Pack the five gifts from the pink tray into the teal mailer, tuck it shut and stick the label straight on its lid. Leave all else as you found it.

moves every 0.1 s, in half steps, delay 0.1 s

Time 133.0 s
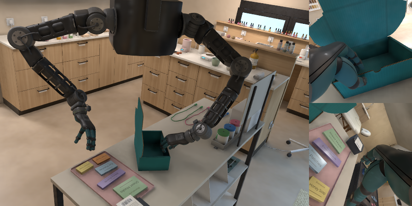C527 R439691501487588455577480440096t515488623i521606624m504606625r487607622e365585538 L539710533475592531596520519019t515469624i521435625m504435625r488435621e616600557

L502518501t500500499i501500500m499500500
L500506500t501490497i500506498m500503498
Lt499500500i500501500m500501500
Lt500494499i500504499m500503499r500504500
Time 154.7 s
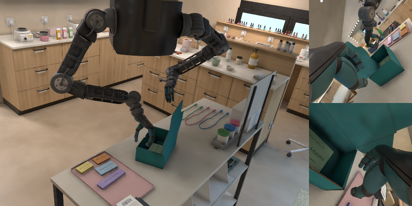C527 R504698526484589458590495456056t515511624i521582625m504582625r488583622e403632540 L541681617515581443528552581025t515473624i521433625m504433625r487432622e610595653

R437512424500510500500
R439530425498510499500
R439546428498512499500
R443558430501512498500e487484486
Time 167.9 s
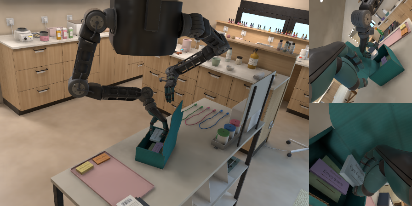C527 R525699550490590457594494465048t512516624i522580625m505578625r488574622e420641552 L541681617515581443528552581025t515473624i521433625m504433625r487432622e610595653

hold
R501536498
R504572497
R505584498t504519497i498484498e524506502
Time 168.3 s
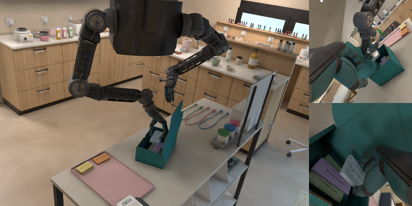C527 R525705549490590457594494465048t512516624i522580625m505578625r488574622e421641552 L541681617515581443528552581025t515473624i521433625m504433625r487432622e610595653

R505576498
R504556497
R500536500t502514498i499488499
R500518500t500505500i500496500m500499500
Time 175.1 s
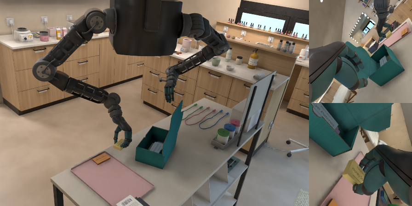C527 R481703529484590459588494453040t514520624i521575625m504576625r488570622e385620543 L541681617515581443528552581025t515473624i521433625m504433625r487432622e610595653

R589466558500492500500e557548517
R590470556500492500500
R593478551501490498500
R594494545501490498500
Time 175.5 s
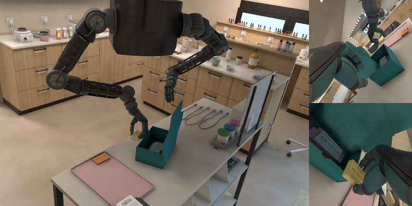C527 R501696541487590458591494459041t513520624i521575625m505576625r488570622e397631547 L541681617515581443528552581025t515473624i521433625m504433625r487432622e610595653

R596512537500492500500e588542519
R589518529500492500500t501515497
R572516519500494500500t501517496i499491498
R542512511500496500500t501519496i499490498m500493499
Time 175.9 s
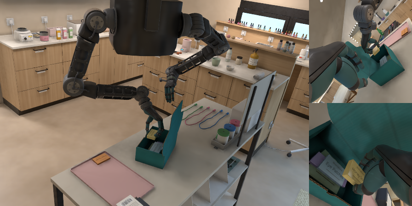C527 R521698548490590457593494464041t513520624i521575625m505576625r488570622e414639552 L541681617515581443528552581025t515473624i521433625m504433625r487432622e610595653

R518506505501498498500i499489498
Rt501516496i500491498
Rt501513498i500492499m500494499
hold
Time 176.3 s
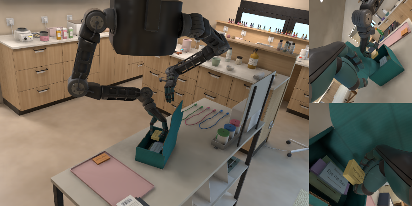C527 R525699550490590457594493465040t513520624i521575625m505576626r488570622e420641553 L541681617515581443528552581025t515473624i521433625m504433625r487432622e610595653

R501518498
R504548497m500494498
R506566497
R507566499t501515497e523504499
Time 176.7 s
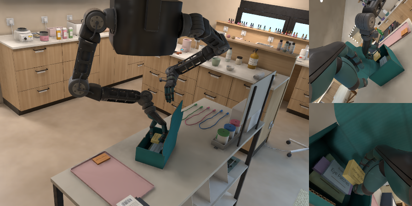C527 R525706549490590457594493465041t513520624i521575626m505576626r488570622e421641553 L541681617515581443528552581025t515473624i521433625m504433625r487432622e610595653

R504554497t502517496i500491498
R501538498t502519496i499490498m500493498
R500522500t501509498i500495499m500496499
Rt500499500i500499500m500499500
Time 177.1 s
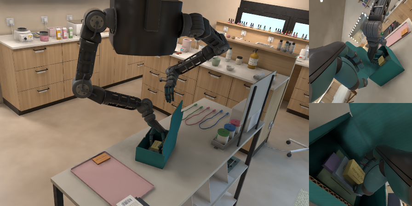C527 R526717549491590457594493465040t513520624i521575625m505576625r488570622e425642554 L541681617515581443528552581025t515473624i521433625m504433625r487432622e610595653

R500502500t500497500i500502500m500502500r500502500
Rt500496500i500504500m500504500r500505500
Rt500493500i500507500m500508500r500512500
Rt501494500m500505500
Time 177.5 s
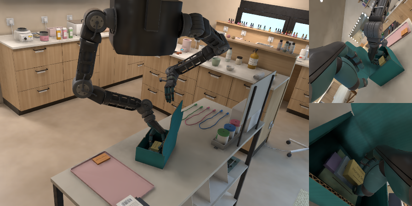C527 R526717549491590457594493465047t513516624i521578625m505579625r488574622e425642554 L541681617515581443528552581025t515473624i521433625m504433625r487432622e610595653

Ri500503500m500502500
hold
Rt501500500
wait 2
R500486500m499499500
R500470500t500496500i500503500m499503500r500504500
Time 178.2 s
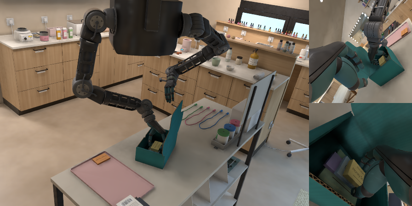C527 R526717549491590457594493465056t515512624i521582625m505583625r488582622e425642554 L541681617515581443528552581025t515473624i521433625m504433625r487432622e610595653

R495444502
R484422500m500503500
R462430490499504502500e454488488
R439454478499510502500e442482484
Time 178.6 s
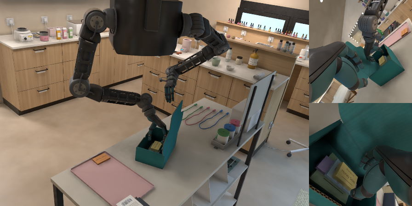C527 R524706549491590457594493466062t515508624i521585625m504585625r488586622e420641553 L541681617515581443528552581025t515473624i521433625m504433625r487432622e610595653

R419472469500514500500e431474485
R409482466500514500500
R406486464499514502500
R407486465499514502500
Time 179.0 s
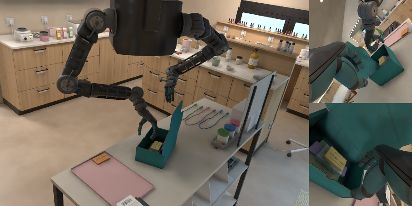C527 R508698544487590458590494458062t514508624i521585625m504586625r488586622e406636550 L541681617515581443528552581025t515473624i521433625m504433625r487432622e610595653

R409492466500514500500
R410500464500516500500e438454484
R414516466499516502500e450458484
R419530469499514502500
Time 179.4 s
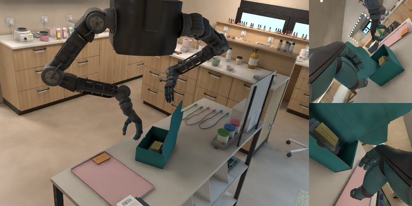C527 R488697536482590460585494448062t514508624i521585625m504586625r488586622e390626548 L541681617515581443528552581025t515473624i521433625m504433625r487432622e610595653

R421546470500514500500
R423556469500514500500
R425562470499516502500
R428560474500514500500
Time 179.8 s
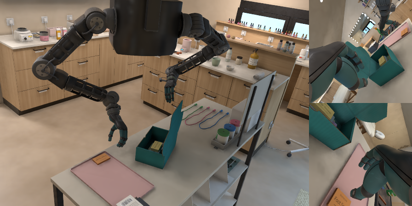C527 R470706530478590462579494439062t514508624i521585625m504586625r488586622e383619547 L541681617515581443528552581025t515473624i521433625m504433625r487432622e610595653

R441548479500512500500
R458534481500508500500
R480520491500504500500e501498494
hold
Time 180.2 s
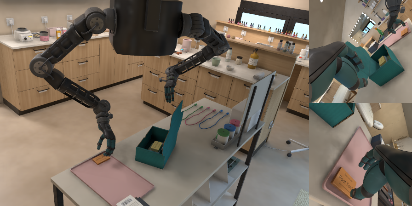C527 R458716525475590464574494433062t514508624i521585625m504586625r488586622e381617547 L541681617515581443528552581025t515473624i521433625m504433625r487432622e610595653

hold
hold
R496518495t501501500m500499500r500499500
R492536489
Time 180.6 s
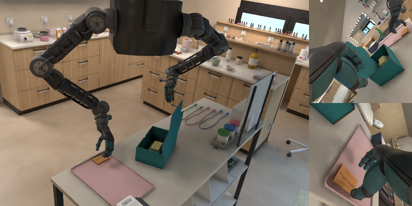C527 R457718525474590464573494432062t515508624i521585625m504586625r488586622e381617546 L541681617515581443528552581025t515473624i521433625m504433625r487432622e610595653

R494538490
R497532496t500504500i500496500m500496500r500496500
R501524498t500506500i500497500m500498500
R502520496t502513500i500494500m500497500r500496500
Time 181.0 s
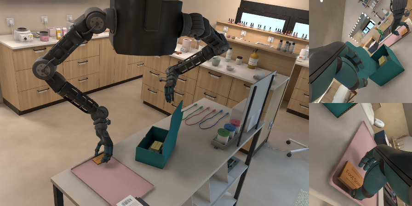C527 R456724523474590464573494432059t512509624i521583625m504583625r488584622e383620547 L541681617515581443528552581025t515473624i521433625m504433625r487432622e610595653

R500520491t505520499i499491499m500496499
R500520488m500495499r500495500
Rt504514498i500493499m500494499r500493500
R499508497t504515498i501492500m500495500
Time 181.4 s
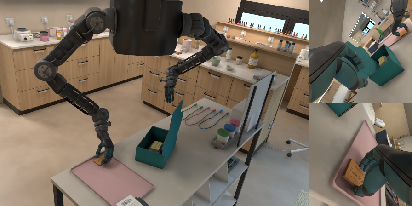C527 R457727523474590464573494432046t511518624i520578625m504578625r488579622e385621547 L541681617515581443528552581025t515473624i521433625m504433625r487432622e610595653

R499502497t505517498i501491500m500496500r500496500
R499492497t505519497i500489499m500496500r500497500
R499474497t504520496i500488498m500496499
R504454502500498500500i499485498m500494499r500498500
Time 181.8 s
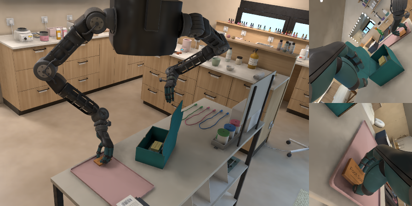C527 R457725522474590464573494432043t514519624i521579626m504576625r488573622e385621547 L541681617515581443528552581025t515473624i521433625m504433625r487432622e610595653

R529442514500494500500
R557438525500488500500e499500493
R574436532500486500500t501519496e508508493
R572436531500486500500e513512498
